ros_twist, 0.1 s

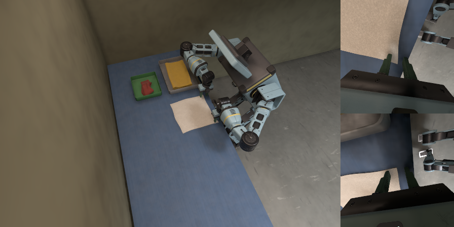R 348 -84 815, 7 0 -100, -100 3 -7, 39. L 348 167 815, 5 1 -100, -100 2 -5, 30. Base. Camera 909 865 2179, -15 -53 -83, -94 33 -4

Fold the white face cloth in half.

right_twist: {linear: {x: 0.036, y: 0.002, z: -0.002}, angular: {x: 0.00, y: -0.04, z: 0.00}}
right_gripper: {position: 0.013}
left_twist: {linear: {x: 0.037, y: 0.000, z: 0.006}, angular: {x: 0.00, y: -0.09, z: 0.01}}
left_gripper: {position: 0.013}
cmd_vel: {linear: {x: 0.000, y: 0.000}, angular: {z: 0.00}}
